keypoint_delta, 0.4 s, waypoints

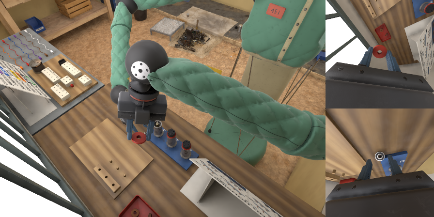R -151 839 523, 34 88 -32, 68 0 74, 46. L -85 458 267, -19 95 -26, 98 21 4, 39. Base. Camera 888, -4 79 61, 100 5 0

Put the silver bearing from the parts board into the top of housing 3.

R507534494510492491510492491 L500500499464492500538508503 B500500500
